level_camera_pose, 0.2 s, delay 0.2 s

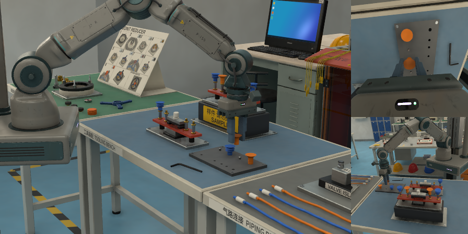R 179 519 1651, 0 100 -1, -83 0 -55, 29. Base. Camera 591, 0 27 96, 100 0 0
R545630663500600499417500445029 B500500500

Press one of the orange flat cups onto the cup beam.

R529620683500600499417499445000
